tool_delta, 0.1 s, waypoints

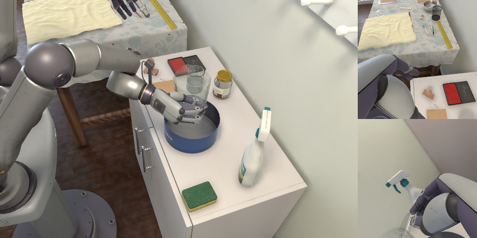R 90 676 651, 89 30 34, 34 4 -94, 2, tips 15 42 136, 23 60 137, 5 62 138, -13 61 132. L -123 567 992, 53 85 -5, 51 -37 -78, 106, tips 17 12 136, 28 -115 137, 6 -116 138, -18 -116 134. Camera 887, 2 75 66, 100 -3 0

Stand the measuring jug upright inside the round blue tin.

R462502512495496497498t507526489i499491496m500492496r500494497 L500500500
